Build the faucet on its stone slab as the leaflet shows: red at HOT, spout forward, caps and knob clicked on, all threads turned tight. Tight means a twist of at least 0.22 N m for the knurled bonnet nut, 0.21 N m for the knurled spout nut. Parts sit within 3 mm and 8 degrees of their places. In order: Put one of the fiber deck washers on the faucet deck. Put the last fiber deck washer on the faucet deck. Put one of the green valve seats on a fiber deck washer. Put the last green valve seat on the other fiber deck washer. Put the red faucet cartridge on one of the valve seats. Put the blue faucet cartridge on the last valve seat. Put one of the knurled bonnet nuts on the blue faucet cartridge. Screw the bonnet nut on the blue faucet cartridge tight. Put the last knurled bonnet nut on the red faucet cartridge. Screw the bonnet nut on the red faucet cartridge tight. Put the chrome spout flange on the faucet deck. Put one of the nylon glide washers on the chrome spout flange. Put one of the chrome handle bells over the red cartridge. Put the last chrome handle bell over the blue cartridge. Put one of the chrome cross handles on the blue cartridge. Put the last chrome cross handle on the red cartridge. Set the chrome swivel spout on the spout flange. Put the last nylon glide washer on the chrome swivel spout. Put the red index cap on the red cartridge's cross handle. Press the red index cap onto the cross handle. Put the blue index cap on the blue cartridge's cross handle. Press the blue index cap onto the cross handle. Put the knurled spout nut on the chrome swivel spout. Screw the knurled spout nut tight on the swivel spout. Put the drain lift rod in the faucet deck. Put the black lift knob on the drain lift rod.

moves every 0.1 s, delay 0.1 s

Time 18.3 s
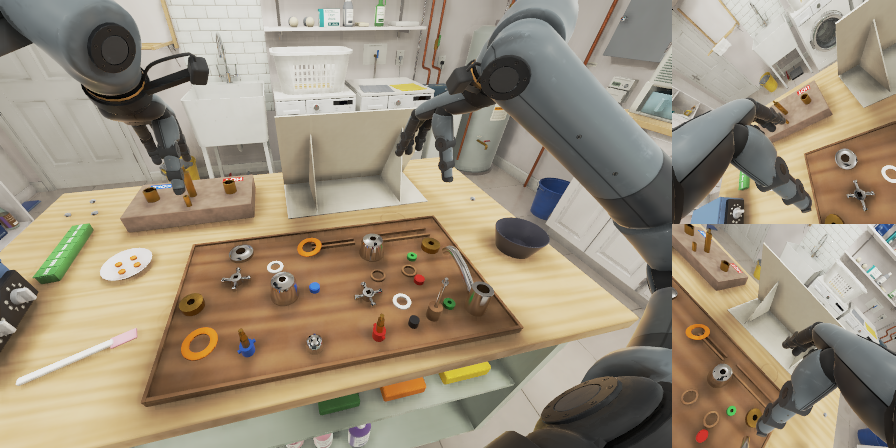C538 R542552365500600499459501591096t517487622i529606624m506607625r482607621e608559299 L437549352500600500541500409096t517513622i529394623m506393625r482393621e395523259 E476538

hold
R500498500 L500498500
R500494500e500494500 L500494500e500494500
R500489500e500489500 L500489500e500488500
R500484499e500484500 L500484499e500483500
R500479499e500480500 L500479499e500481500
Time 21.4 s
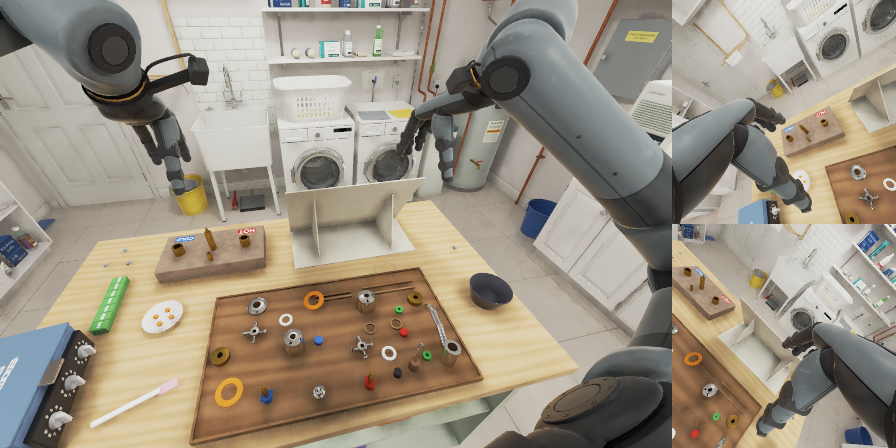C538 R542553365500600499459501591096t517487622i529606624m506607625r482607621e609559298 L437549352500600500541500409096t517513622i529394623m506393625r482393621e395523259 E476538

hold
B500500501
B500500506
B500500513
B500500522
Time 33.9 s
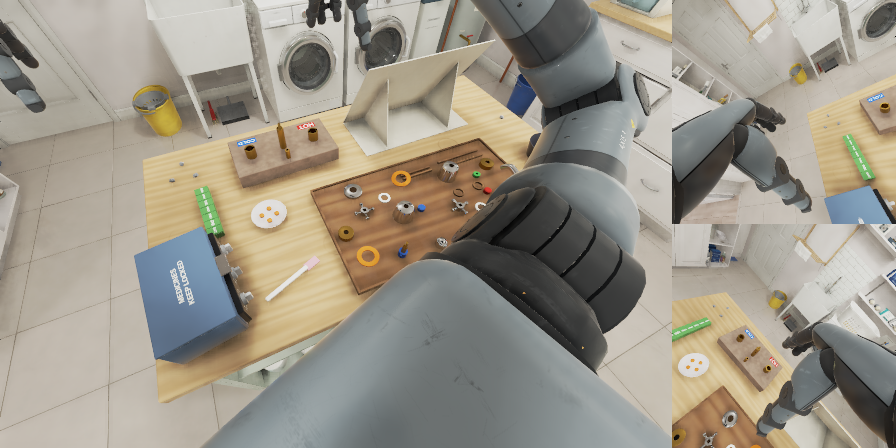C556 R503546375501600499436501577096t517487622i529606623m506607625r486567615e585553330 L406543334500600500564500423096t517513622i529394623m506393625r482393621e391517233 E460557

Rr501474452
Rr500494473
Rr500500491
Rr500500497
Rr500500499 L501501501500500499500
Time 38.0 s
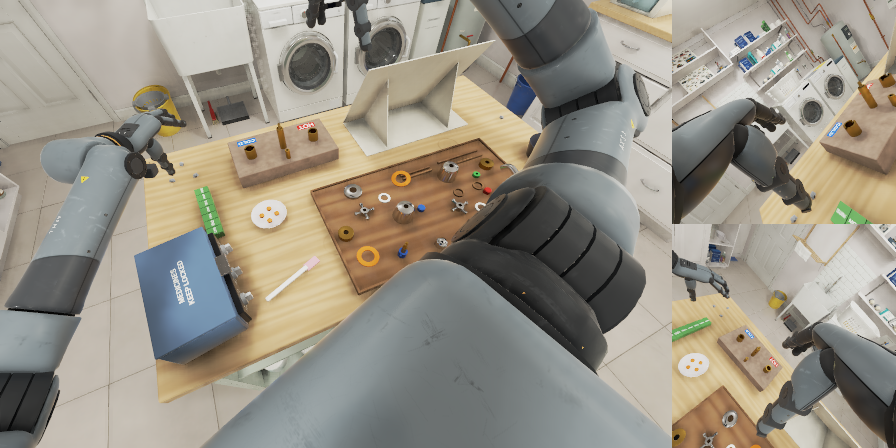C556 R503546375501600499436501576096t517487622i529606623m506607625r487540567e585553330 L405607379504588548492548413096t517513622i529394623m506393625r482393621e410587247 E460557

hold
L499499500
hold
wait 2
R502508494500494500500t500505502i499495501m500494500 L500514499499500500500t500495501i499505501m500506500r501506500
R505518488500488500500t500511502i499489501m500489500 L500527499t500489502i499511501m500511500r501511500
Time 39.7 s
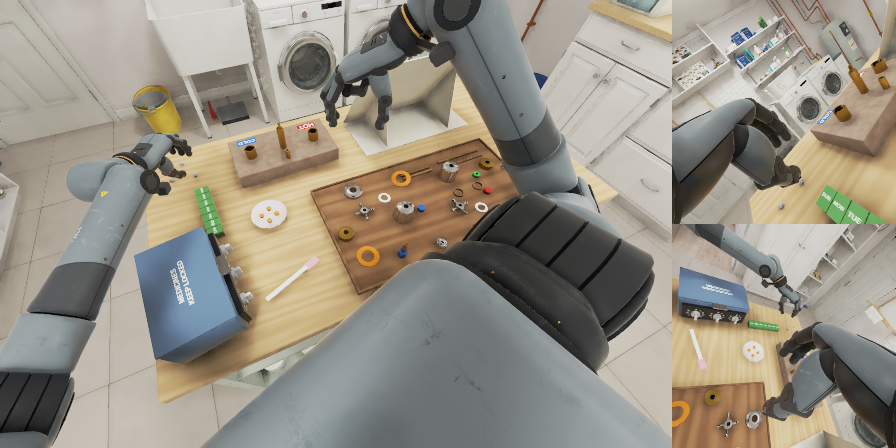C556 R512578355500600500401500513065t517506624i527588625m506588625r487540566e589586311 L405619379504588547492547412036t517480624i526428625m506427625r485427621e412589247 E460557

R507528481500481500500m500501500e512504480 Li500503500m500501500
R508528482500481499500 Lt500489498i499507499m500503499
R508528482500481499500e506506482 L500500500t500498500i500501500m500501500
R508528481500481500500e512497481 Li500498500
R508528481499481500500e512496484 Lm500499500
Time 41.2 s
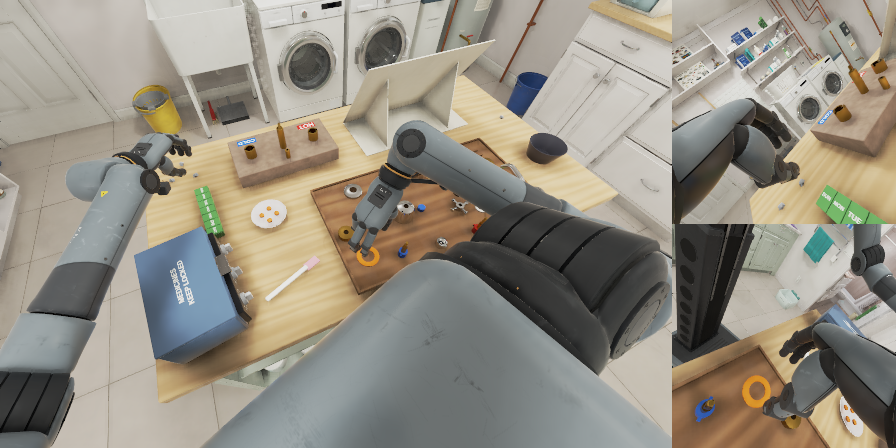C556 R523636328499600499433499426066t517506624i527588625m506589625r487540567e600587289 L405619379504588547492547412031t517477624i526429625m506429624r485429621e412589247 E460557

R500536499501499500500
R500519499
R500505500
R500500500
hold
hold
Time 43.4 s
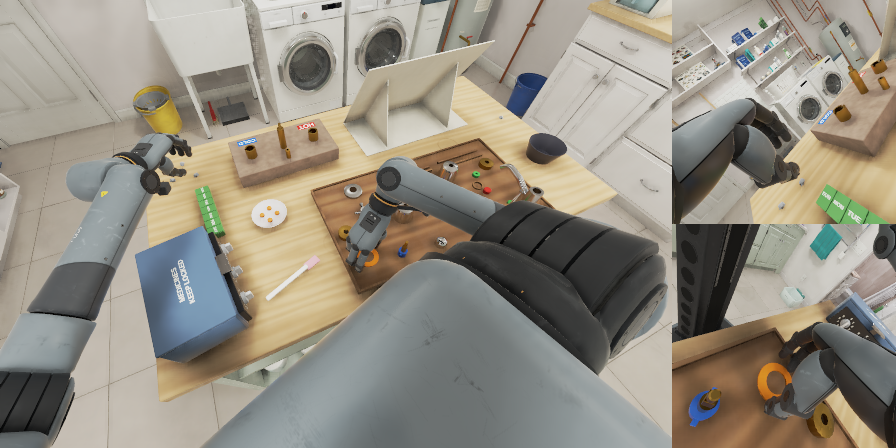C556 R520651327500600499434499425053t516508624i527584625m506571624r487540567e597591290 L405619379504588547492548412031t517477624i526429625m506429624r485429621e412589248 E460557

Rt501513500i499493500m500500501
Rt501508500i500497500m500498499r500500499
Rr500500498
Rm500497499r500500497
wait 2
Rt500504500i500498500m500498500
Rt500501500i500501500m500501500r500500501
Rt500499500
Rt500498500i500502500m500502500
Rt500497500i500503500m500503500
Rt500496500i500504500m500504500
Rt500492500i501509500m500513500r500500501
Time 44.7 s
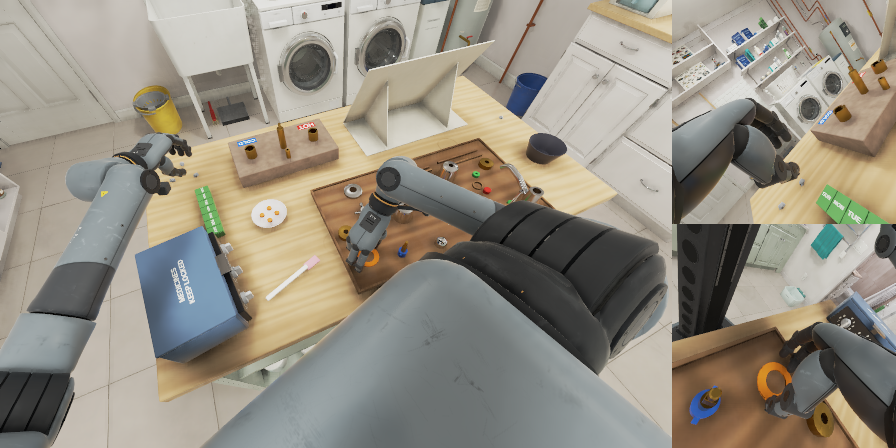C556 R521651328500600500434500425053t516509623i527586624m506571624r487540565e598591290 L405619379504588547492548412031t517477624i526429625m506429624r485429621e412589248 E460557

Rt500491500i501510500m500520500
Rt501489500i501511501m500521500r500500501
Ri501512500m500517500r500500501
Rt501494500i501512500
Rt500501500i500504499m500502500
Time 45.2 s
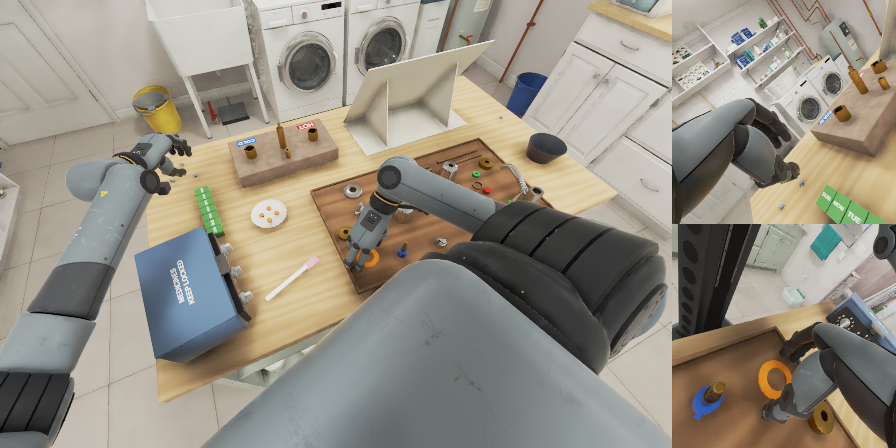C556 R521651328499600499434499425074t517500624i527589625m506592624r487540566e597591290 L405619379504588547492547412031t517477624i526429625m506429624r485429621e412589247 E460557

Rt500514501i499491500m500494501r500500499
Rt501528500i499482501m500489501r500500497
Rt502539497i498478500m500485499
Rt502537497r500500497
R503507501t503531495i498480499m500490499r500500497
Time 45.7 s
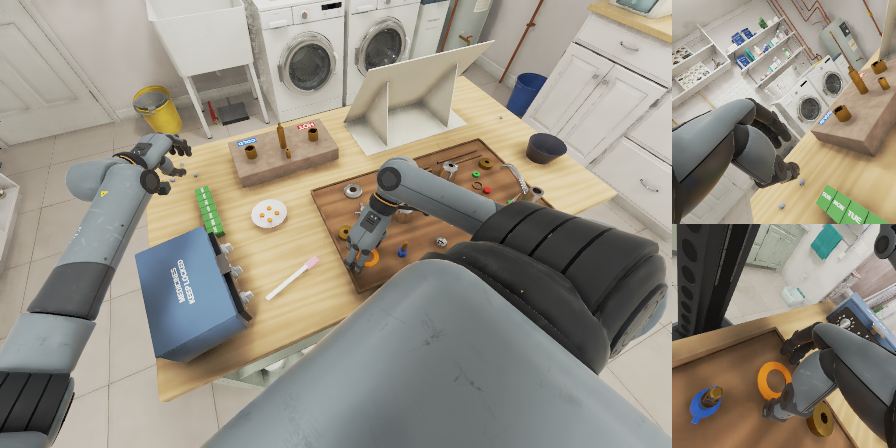C556 R521651328500600501434501425054t516513624i527588625m506579623r487540564e598591290 L405619379504588547492548412031t517477624i526429625m506429624r485429621e412589248 E460557

R505500501i498481498m500491499
R507493502t501502499i499488499m500494500r500500497
R506486501500500501500t500493501i500496500m500500501r500500497
R504486500t499487501i500502500m500506501
R501493499500500500500t500487501i500504500r500501499
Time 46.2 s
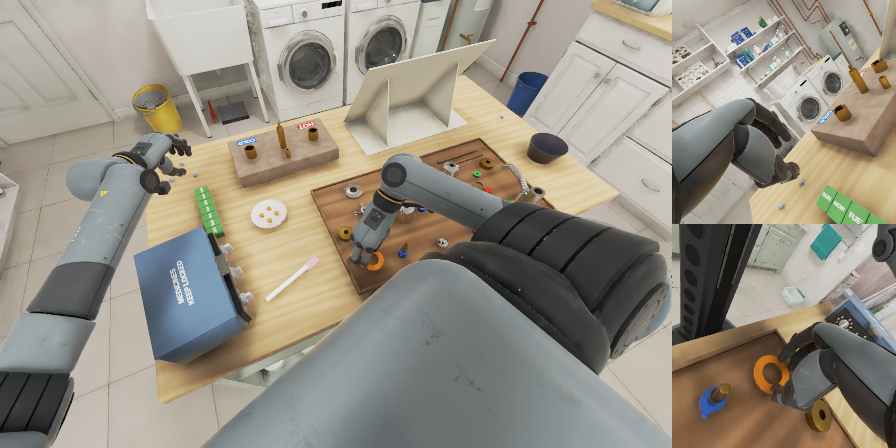C556 R523648327500600500434499425032t517526622i526576624m506573623r487540560e599589288 L405619379504588547492547412031t517477624i526429625m506429624r485429621e412589247 E460557

Rt500494501i500501500m500502501r500500507
Rt500494500i500504500m500504500r500500507
Rt500491500i501509500m500509500
Rr500500503
Rt500493500
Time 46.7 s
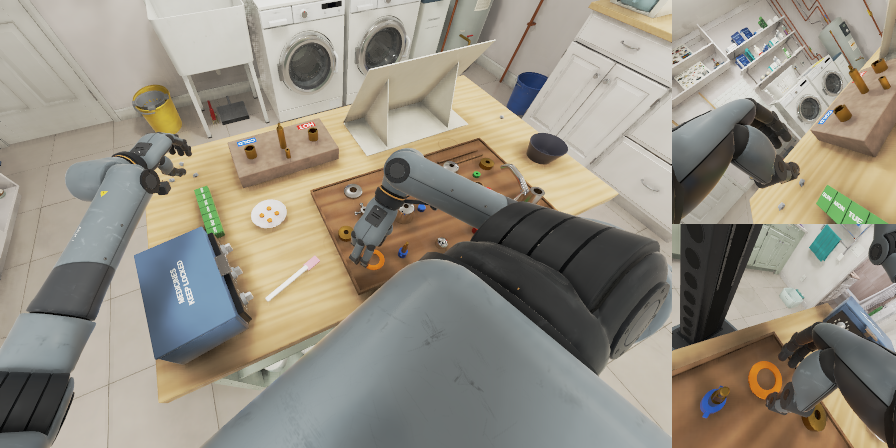C556 R523646327500600500434499425053t517512624i527582625m506582624r487540565e599589288 L405619379504588547492547412031t517477624i526429625m506429624r485429621e412589247 E460557

Rt500497500
R500500500
R501502497500497500500
R503504492500493499500
R504504491500493499500
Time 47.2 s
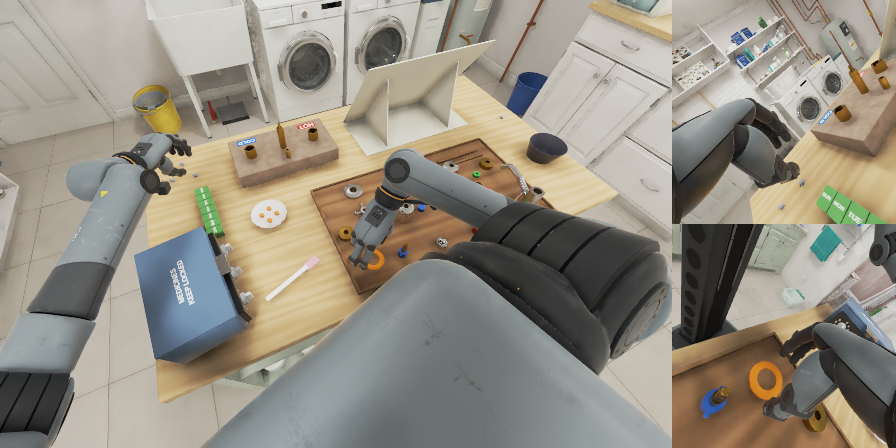C556 R523646327499600500435499424066t517505624i527587624m506587624r487540567e599588288 L405619379504588547492547412031t517477624i526429625m506429624r485429621e412589247 E460557

hold
R500500499500499500500
hold
hold
hold
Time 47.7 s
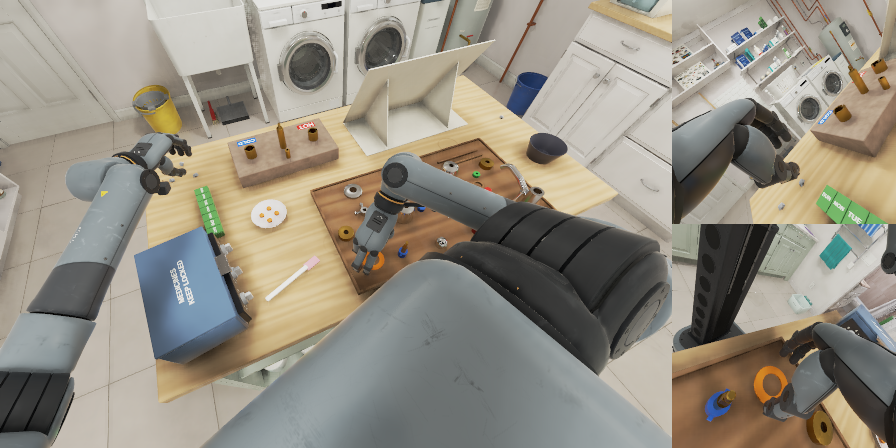C556 R524647325500600500440500420066t517505624i527587624m506587624r487540567e600588288 L405619379504588547492547412031t517477624i526429625m506429624r485429621e412589247 E460557

R500507500
R500514500
R500516500
R500513500501500500500
R501512500m500501501
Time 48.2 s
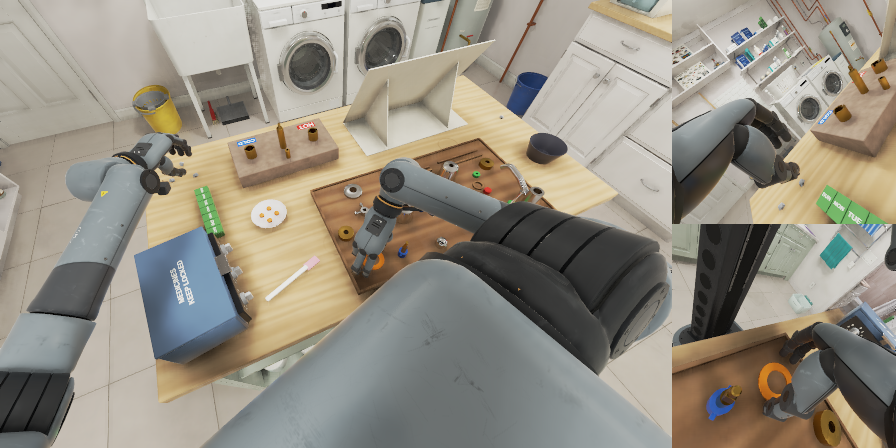C556 R524651325500600500440500420066t517505623i527587624m506587624r487540567e599589289 L405619379504588547492547412031t517477624i526429625m506429624r485429621e412589247 E460557

Rt500504500i500496501m500498501
Rt500510500i499491501m500492501
Rt500513500i499487501m500488501
Rt500514500
Rt500513500m500488500
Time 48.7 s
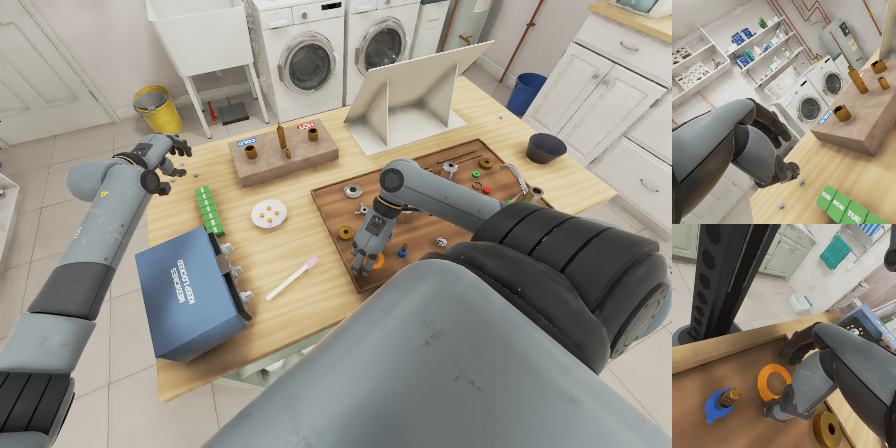C556 R524651325499600499441499420062t517505623i527585625m506583624r487540567e599589290 L405619379504588547492548412031t517477624i526429625m506429624r485429621e412589248 E460557

Rt500513500m500490500
Rm500495500
Rt501508500m500496500
Rt501500500i499490499
hold
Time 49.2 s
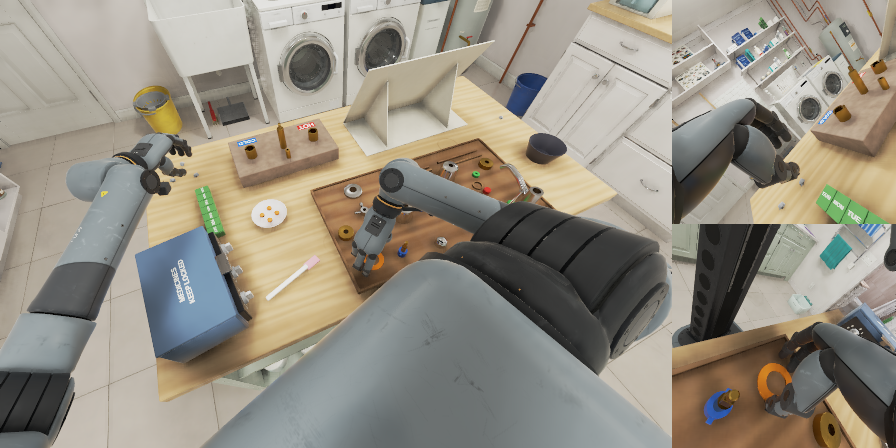C556 R524651325500600499440499420052t516509624i527584625m506570625r487540567e599589290 L405619380504588547492548412031t517477624i526429625m506429624r485429621e412589248 E460557

Ri499490500
Ri499488500
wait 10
Rt501509500i500497499m500497499
Rr500500498
Rt501509500
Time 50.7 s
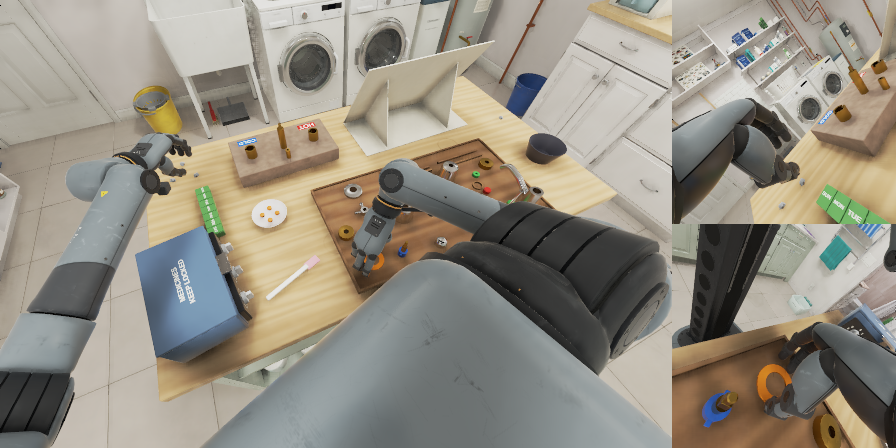C556 R524651325500600499441499420051t516508623i527583625m506569624r487540567e599589290 L405619380504588547492548412031t517477624i526429625m506429624r485429621e412589248 E460557

Rt501509500i500495500m500496499r500500497
Rt501510500i499494500
hold
Rt501512500i499492501m500495499r500501498
Ri499492500
Rt501508500i500495501m500501500r500501500
Rt500501500i500499500m500511500r500499503
Rt500496500i500503500m500516501r500499504
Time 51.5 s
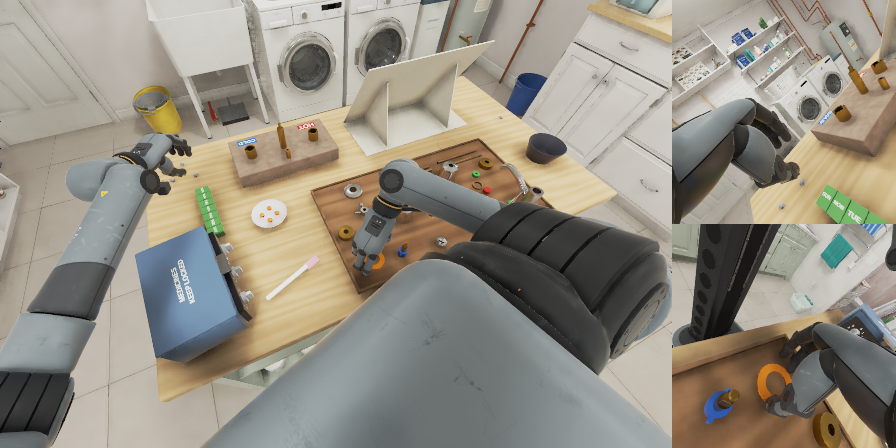C556 R524651325500600500441500420051t516510623i527585624m506571624r487541563e599589290 L405619380504588547492548412031t517477624i526429625m506429624r485429621e412589248 E460557

Rt500495500m500517500
Rt500493500i500503500m500515500r500500502
Rt500492500m500514500
Rt501491500i500503501m500511501
Rt501490500
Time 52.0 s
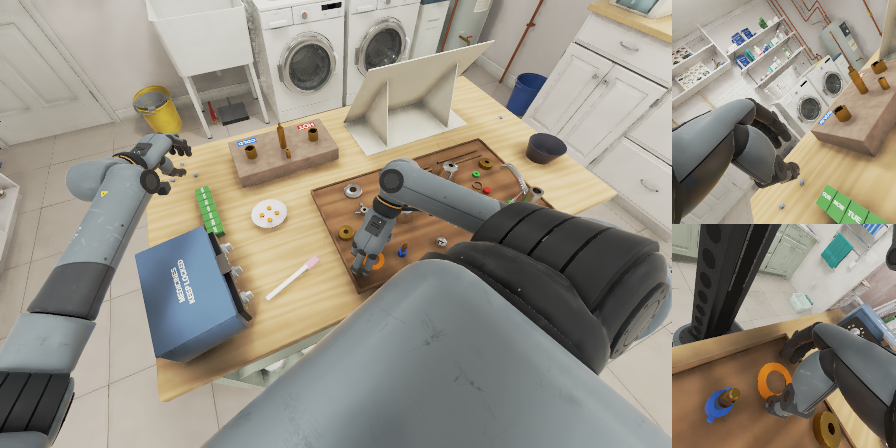C556 R524651325500600500441500420062t517510623i527586624m506590624r487540567e599589290 L405619380504588547492548412031t517477624i526429625m506429624r485429621e412589248 E460557

Rt501490500i500504501
R501511501t500494500m500504501
R501506501i500504500m500502501
R501499500i500504500
R501493500t500506500i500499500m500498500r500500499
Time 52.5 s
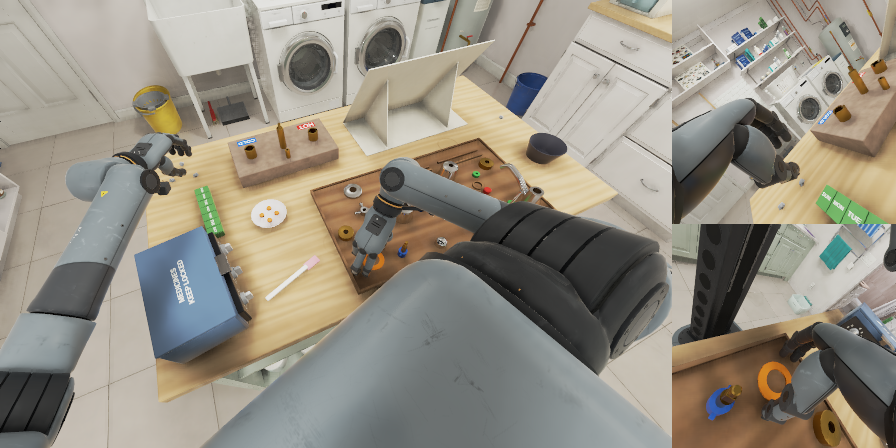C556 R524651325500600499440499420073t517501623i527588625m506592624r487540567e599589289 L405619379504588547492547412031t517477624i526429625m506429624r485429621e412589247 E460557

R500488500t500519500i499491500m500491499r500500497
R500490499t501531498i499485499m500485498
R500497499500500500500t500499500i500502500m500499500r500500501
Rt500491500i500505500m500502501
Rt499483500i501509500m500506501
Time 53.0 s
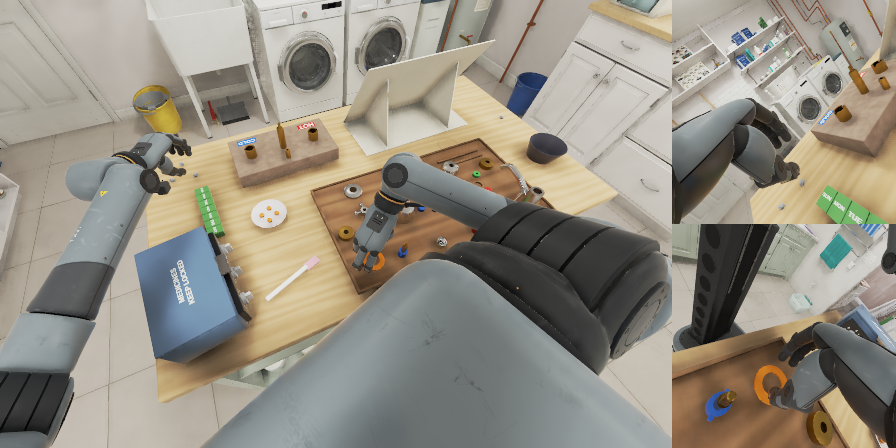C556 R524647325500600500440500420056t517513624i527585625m506586624r487540566e600588289 L405619379504588547492547412031t517477624i526429625m506429624r485429621e412589247 E460557

R500500500
hold
R500504499t500499500
R500510498
R500514499
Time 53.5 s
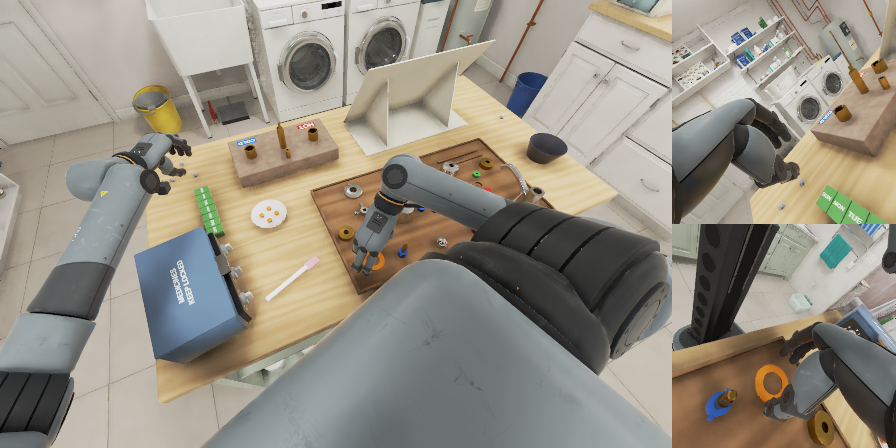C556 R524649325500600500440500420066t516505623i527588625m506588624r487540567e600588289 L405619379504588547492547412031t517477624i526429625m506429624r485429621e412589247 E460557

R500515500
R500512500
Rm500501501
Rt500508501i499494501m500495501
Rt500514501i499489501m500490501
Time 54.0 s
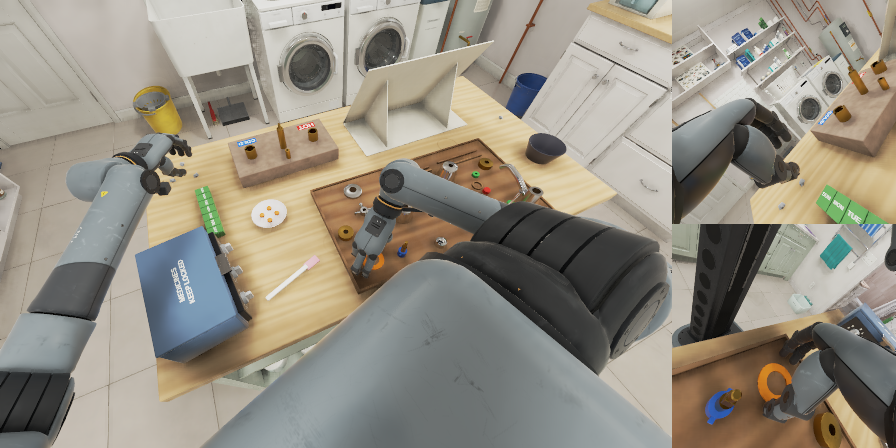C556 R524651325500600500441499420066t517504623i527587624m506586624r487540567e599589289 L405619379504588547492548412031t517477624i526429625m506429624r485429621e412589248 E460557

Rt500514500i499487500m500488500
Rt500512500m500488500
R502512502t501511500i499489500m500488500
Rt501512500i499488500m500496500
Rm500496500
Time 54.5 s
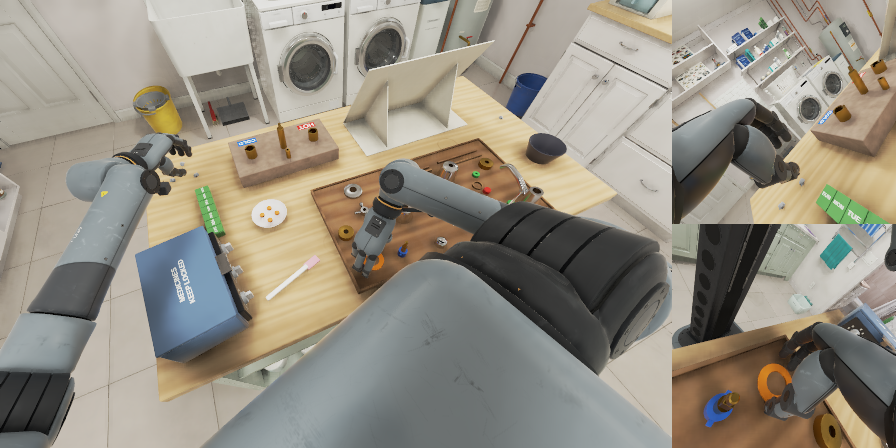C556 R524651324500600499440499420055t516507624i527585625m506571624r487540567e599589290 L405619380504588547492548412031t517477624i526429625m506429624r485429621e412589248 E460557

Ri499489500m500496500
Rt501512500
Rt501500500m500501500
hold
Rt501501500i500501500m500499500
Rt501509500i500498500m500496499r500500499
Rr500500498
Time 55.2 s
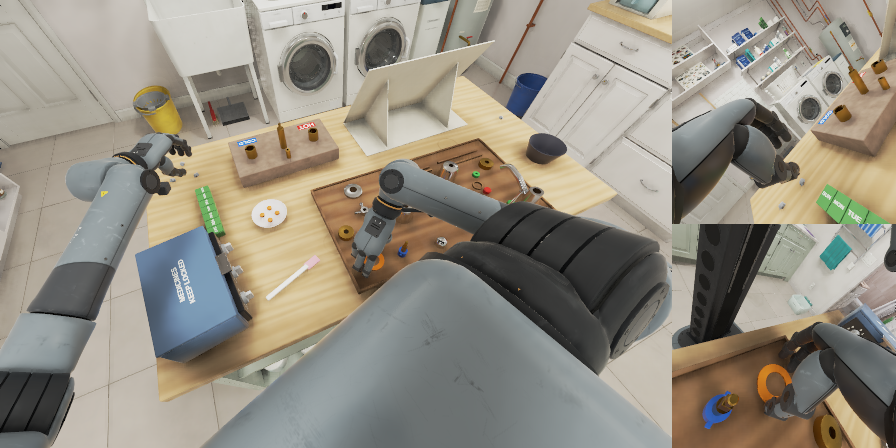C556 R524651324500600499441499420054t516507623i527584625m506570624r487540567e599589290 L405619380504588547492548412031t517477624i526429625m506429624r485429621e412589248 E460557

Rm500496499
Rt501508500i500496500r500500498
hold
Rt501509500i500495500m500496499
Rt501510500i500494500m500495499r500500499
Rt501509500i500495501m500498500
Rt501504500i500498500m500506500r500500501
Rt501499500i500501500m500516500r500500503
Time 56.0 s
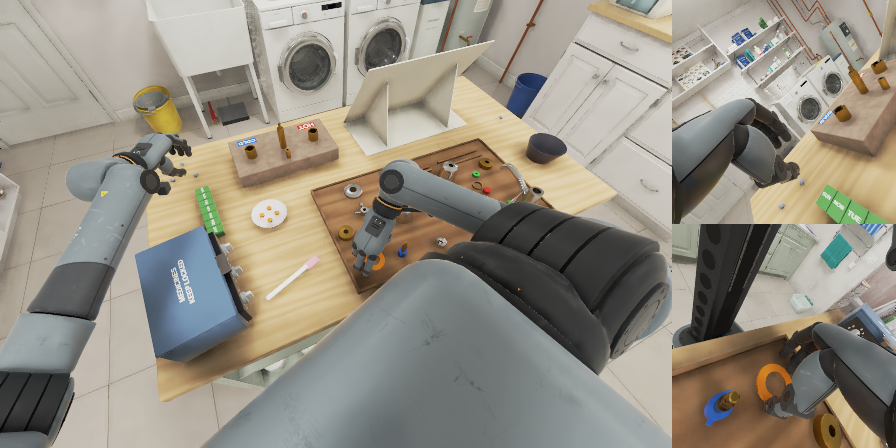C556 R524651325500600500441500420053t516509623i527586625m506569624r487540564e599589290 L405619379504588547492548412031t517477624i526429625m506429624r485429621e412589248 E460557

Rt501497500i500502500m500516501
Rt501496500m500518500r500500502
Rt501495501i500502501m500515501
Rm500514501
Rt501494501i500503501
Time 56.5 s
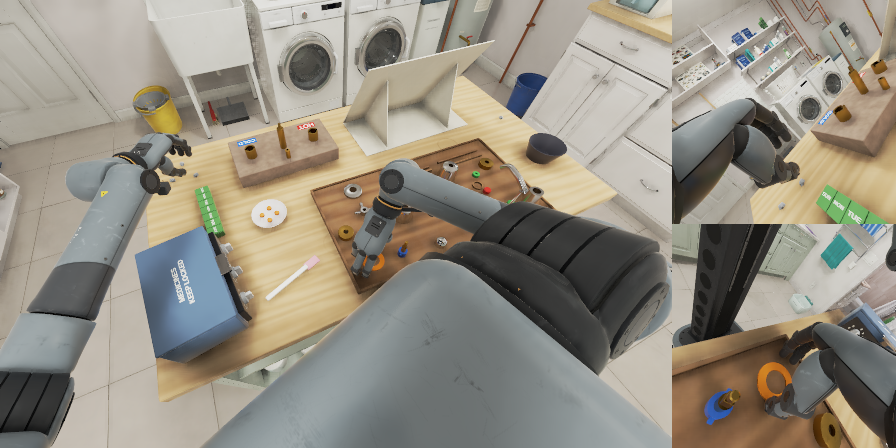C556 R524651325500600500441500419062t516509624i527586624m506588624r487540567e599589290 L405619379504588547492548412031t517477624i526429625m506429624r485429621e412589248 E460557

Rt501493500m500506500
Rm500504500
R502509502t502492499i500505500m500502500
R502503503t501499500i500501500m500499501
R502496503t500508500i500498500m500494500r500500498
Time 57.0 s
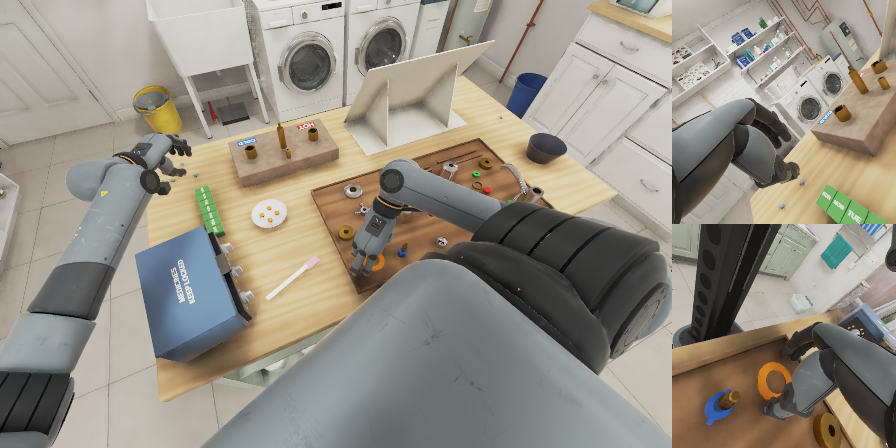C556 R524651324500600499441499420072t518504624i527587625m506595624r487540567e599588289 L405619379504588547492547412031t517477624i526429625m506429624r485429621e412589247 E460557

R501490501t500520499i499492500m500489500r500500497
R500489499t501528496i499487499m500485498
R500494499t500493500i500504500m500499500r500500502
hold
Rm500506501
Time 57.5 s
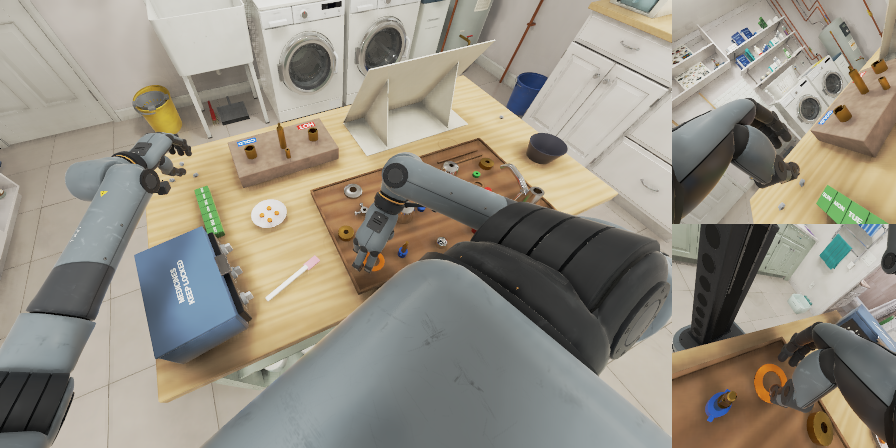C556 R524647325500600500440500420055t517514624i527585625m506586624r487540566e600587289 L405619379504588547492547412031t517477624i526429625m506429624r485429621e412589247 E460557

hold
hold
R501510500
R503518500
R503514500
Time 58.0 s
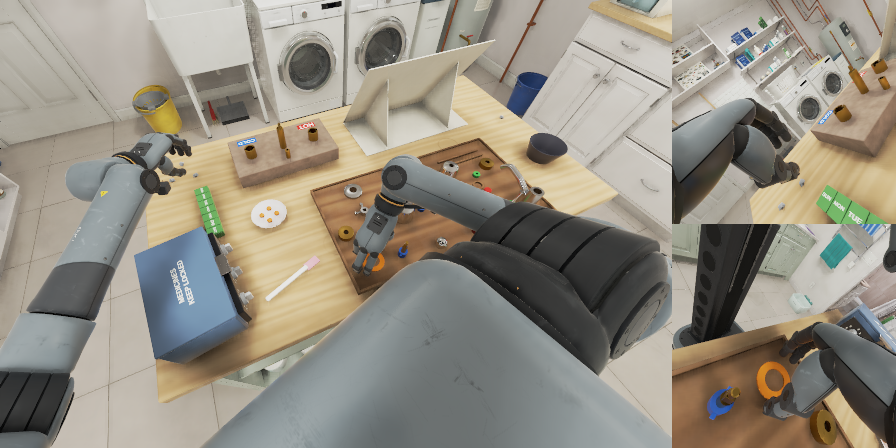C556 R525651325500600500440500420066t517506624i527588625m506588624r487540567e600588289 L405619379504588547492547412031t517477624i526429625m506429624r485429621e412589247 E460557

R502507501
Rt500504500i500495500m500494501
Rt500510500i499490500m500489501
Rt500511500i499489500m500488501
Ri499489500m500488500
Rt500510500i499488500m500488500
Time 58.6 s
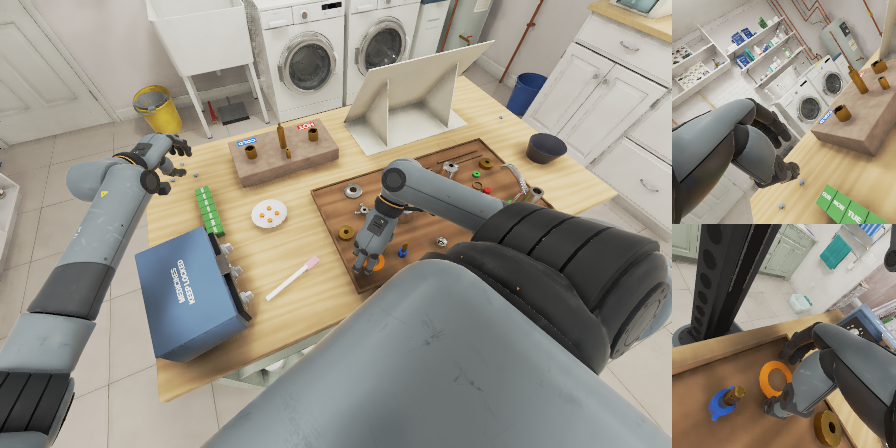C556 R525651325499600500440499420055t517510624i527580625m506583625r487540567e600588289 L405619379504588547492547412031t517477624i526429625m506429624r485429621e412589248 E460557

Rt500510500i499488500m500487500
Rt500510500m500495500
Rt501499500i499492499m500497500
Ri499490499m500500499
Rt501511498i499490498m500493498r500500499
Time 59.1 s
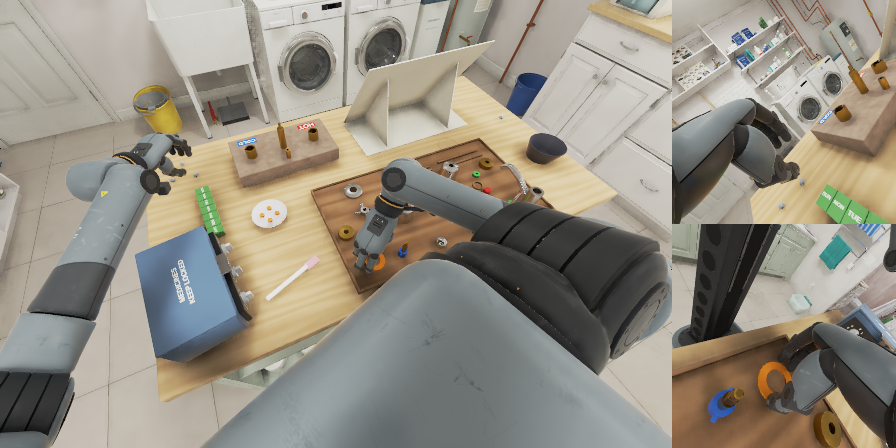C556 R525651325500600499440499420043t516514624i526575625m506572625r487540567e600588289 L405619379504588547492548412031t517477624i526429625m506429624r485429621e412589248 E460557

Rt502524495i499486497m500487496r500500497
Rt503534491i498481495m500483494
Rr500500497
Rr500500497
Rr500500497
Rr500500497
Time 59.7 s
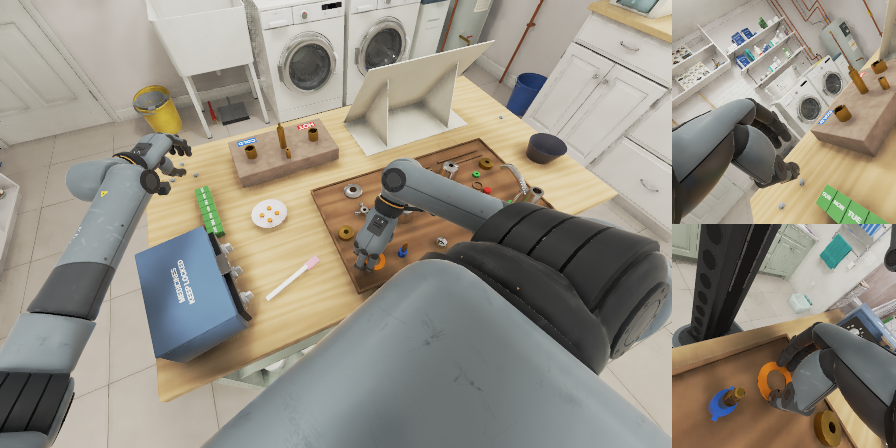C556 R525651325500600500440500420035t516519623i525568624m506572625r487540562e600588289 L405619379504588547492548412031t517477624i526429625m506429624r485429621e412589248 E460557

hold
R502505502r500500497
R502500502
R502496502
R501491501r500501498
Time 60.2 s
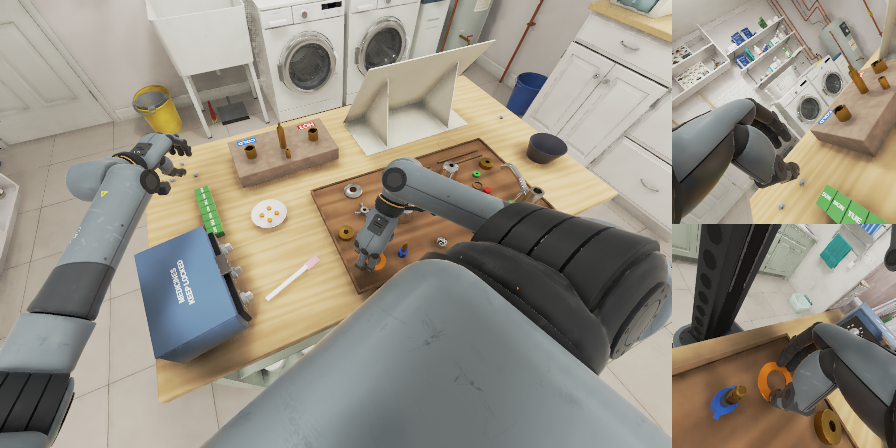C556 R525650325500600500440500420035t515519623i525568624m506572625r487540558e600588288 L405619379504588547492547412031t517477624i526429625m506429624r485429621e412589247 E460557

R500488499
R500488498
R500491499r500502499
hold
hold
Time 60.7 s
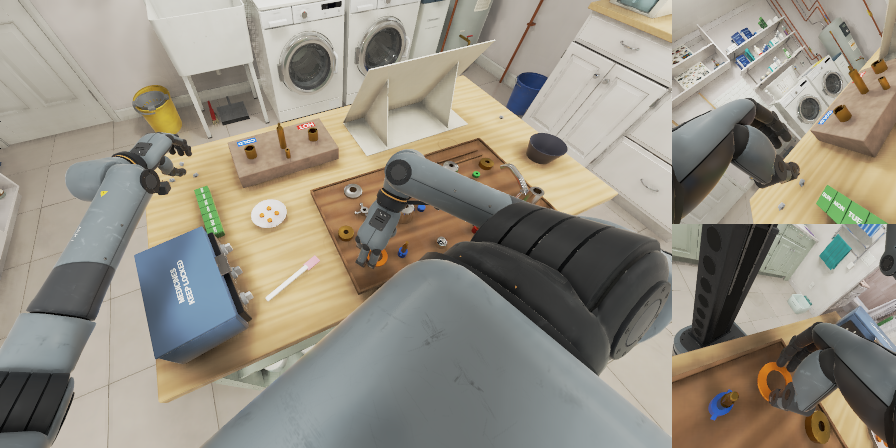C556 R525645325500600500440500420035t515519623i525568624m506572625r486542556e601586288 L405619379504588547492547412031t517477624i526429625m506429624r485429621e412589247 E460557

hold
hold
R500491500
R497482502500501500500
R487481512500505500500
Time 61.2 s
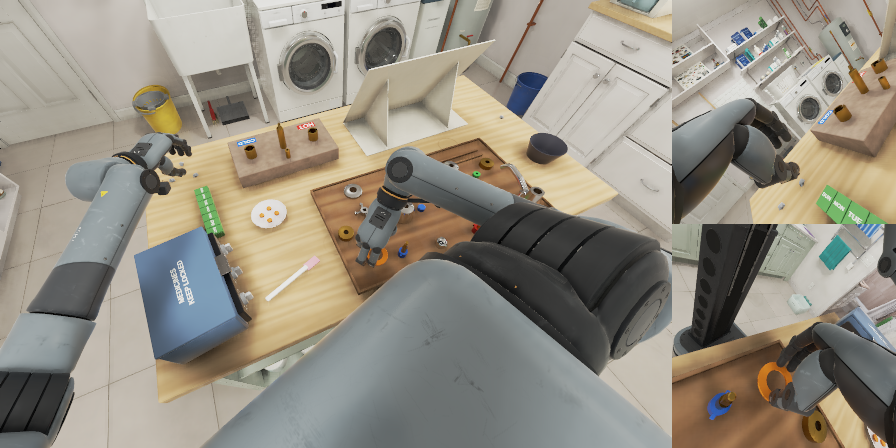C556 R525642325500600500440500420035t515519623i525568624m506572625r486543556e601586289 L405619379504588547492547412031t517477624i526429625m506429624r485429621e412589247 E460557

R476483523500510500500e486511519
R468488532500514500500
R463492536500516500500
R462494536500516501500
R462494536500517501500
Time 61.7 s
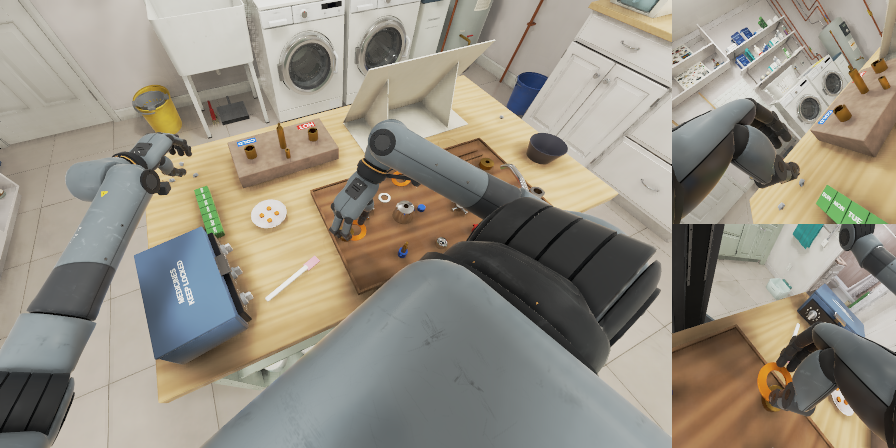C556 R510636340501600500424500435035t515519623i525568624m506572625r486543556e593591299 L405619379504588547492547412031t517477624i526429625m506429624r485429621e412589247 E460557

R462494536501517501500
R462494536501516501500
R461495537500516501500
R462495537500517501500
R461495536501517501500
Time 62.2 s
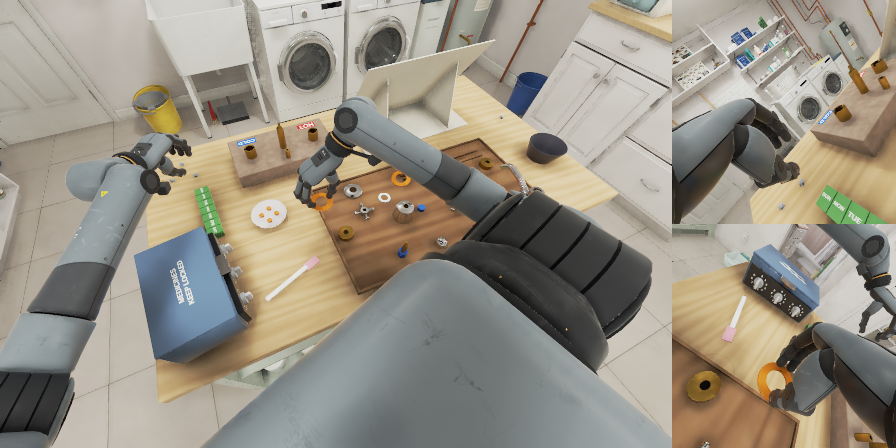C556 R489633360500600499408500461035t515519623i525568624m506572625r486543556e578595314 L405619379504588547492547412031t517477624i526429625m506429624r485429621e412589247 E460557

R462494536501517500500
R462494536501517500500
R462495537501516501500
R461495537501516501500e461500515
R462495536501517501500
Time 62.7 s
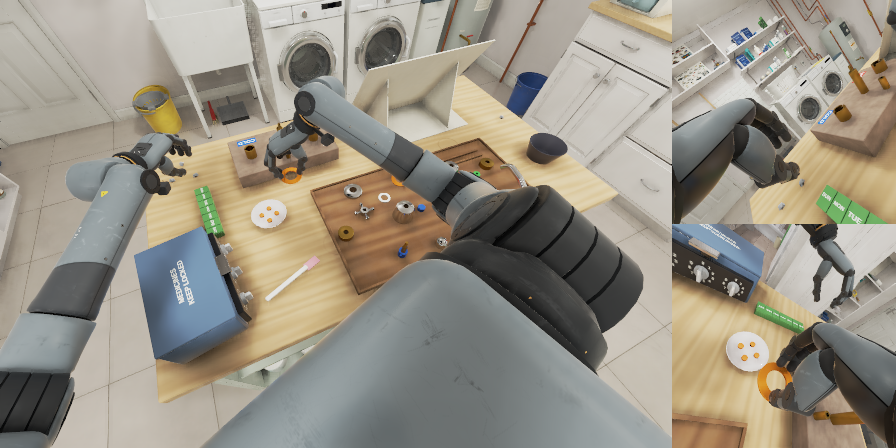C556 R468630380500600499400500491035t515519623i525568624m506572625r486543556e559595326 L405619379504588547492547412031t517477624i526429625m506429624r485429621e412589247 E460557

R462495536501517500500
R462495536501517500500
R461495537501516501500
R462496536501516501500
R462497536501516500500
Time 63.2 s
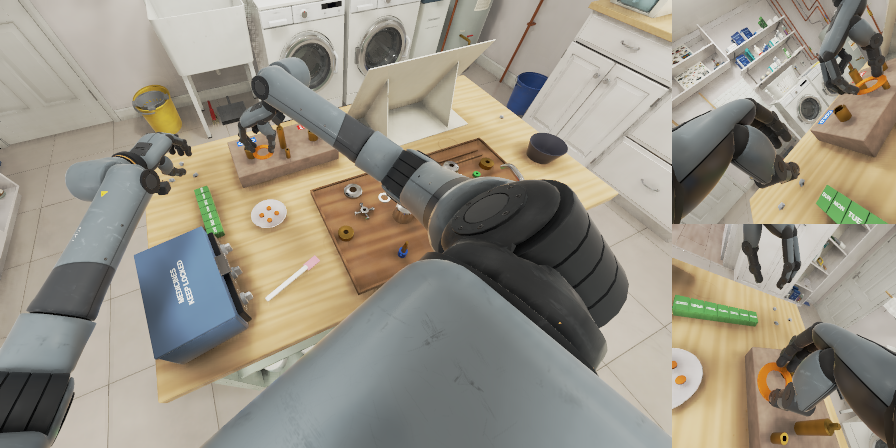C556 R448627400500600499402500522035t515519623i525568624m506572625r486543556e536590334 L405619379504588547492547412031t517477624i526429625m506429624r485429621e412589247 E460557

R465501533501515500500
R477511520502510500500
R492521508502504500500
R500517502
hold
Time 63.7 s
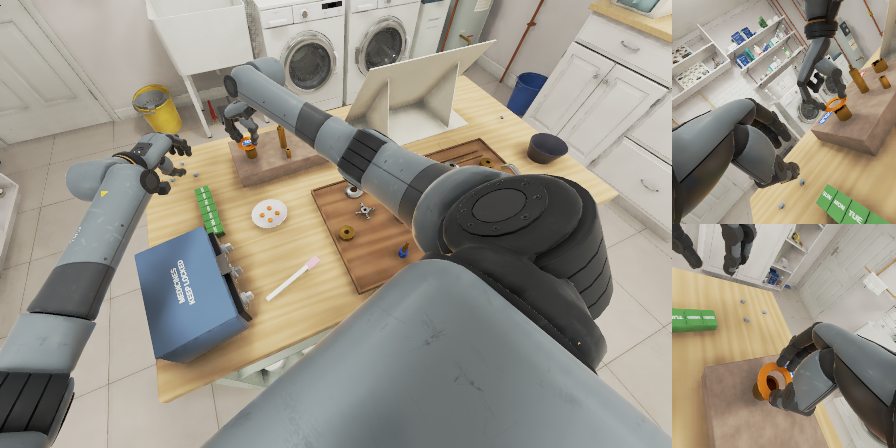C556 R436632411500600500408500539035t515519623i525568624m506572625r486543556e516580336 L405619379504588547492547412031t517477624i526429625m506429624r485429621e412589247 E460557

hold
hold
hold
hold
R501503499499500500500
